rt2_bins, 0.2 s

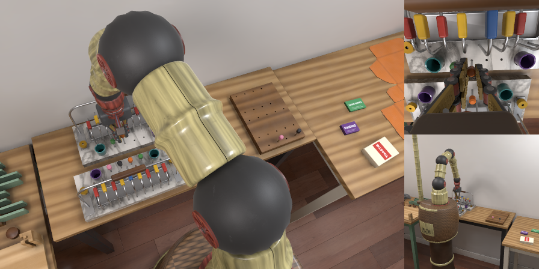R 580 177 75, 0 0 -100, 11 -99 0, 13. Base. Camera 85 142 1005, 40 -22 -89, -30 -95 10

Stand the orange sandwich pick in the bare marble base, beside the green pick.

0 127 128 126 128 128 128 254 128 128 128
